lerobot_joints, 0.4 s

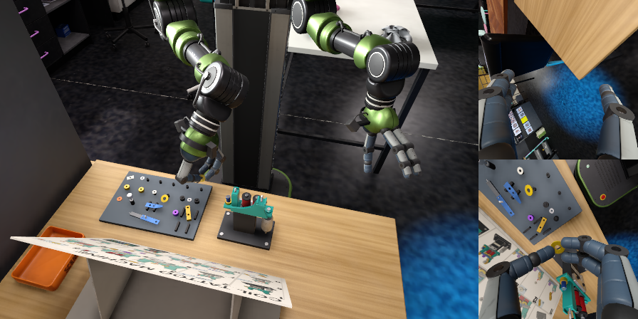R joints -36 7 89 -40 -81 -111, 497 -15 968, 3 -4 -100, -84 54 -4, 8, tips 0 -13 129, 12 12 131, -12 11 130. L joints 29 -16 118 0 -97 0, 413 404 1008, 61 33 -72, -63 -34 -69, 126, tips 0 75 145, 12 -74 147, -12 -74 147. Torso joints 816. Base. Camera 952 165 1533, -68 -13 -72, -20 98 1
{"right_j1.pos": -35.7, "right_j2.pos": 7.4, "right_j3.pos": 88.6, "right_j4.pos": -39.7, "right_j5.pos": -80.6, "right_j6.pos": -110.9, "right_grip.pos": 6, "right_thumb_x.pos": 0.0, "right_thumb_y.pos": -13.3, "right_thumb_z.pos": 129.1, "right_index_x.pos": 11.5, "right_index_y.pos": 12.2, "right_index_z.pos": 131.0, "right_middle_x.pos": -11.5, "right_middle_y.pos": 11.0, "right_middle_z.pos": 130.4, "left_j1.pos": 28.7, "left_j2.pos": -16.3, "left_j3.pos": 117.9, "left_j4.pos": -0.2, "left_j5.pos": -97.4, "left_j6.pos": -0.1, "left_grip.pos": 100, "left_thumb_x.pos": 0.0, "left_thumb_y.pos": 75.2, "left_thumb_z.pos": 145.4, "left_index_x.pos": 11.5, "left_index_y.pos": -74.0, "left_index_z.pos": 146.5, "left_middle_x.pos": -11.5, "left_middle_y.pos": -74.0, "left_middle_z.pos": 146.5, "t1.pos": 815.9, "forward.pos": 0.0, "left.pos": 0.0, "turn_left.pos": 0.0}

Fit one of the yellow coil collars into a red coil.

{"right_j1.pos": -43.2, "right_j2.pos": 26.5, "right_j3.pos": 71.4, "right_j4.pos": -42.4, "right_j5.pos": -94.6, "right_j6.pos": -98.8, "right_grip.pos": 0, "right_thumb_x.pos": 0.0, "right_thumb_y.pos": -10.1, "right_thumb_z.pos": 127.5, "right_index_x.pos": 11.5, "right_index_y.pos": 8.3, "right_index_z.pos": 128.9, "right_middle_x.pos": -11.5, "right_middle_y.pos": 9.2, "right_middle_z.pos": 129.3, "left_j1.pos": 28.8, "left_j2.pos": -16.4, "left_j3.pos": 117.9, "left_j4.pos": -0.1, "left_j5.pos": -97.4, "left_j6.pos": -0.2, "left_grip.pos": 100, "left_thumb_x.pos": 0.0, "left_thumb_y.pos": 75.2, "left_thumb_z.pos": 145.4, "left_index_x.pos": 11.5, "left_index_y.pos": -74.1, "left_index_z.pos": 146.5, "left_middle_x.pos": -11.5, "left_middle_y.pos": -74.1, "left_middle_z.pos": 146.5, "t1.pos": 815.9, "forward.pos": -0.1, "left.pos": 0.0, "turn_left.pos": 0.0}
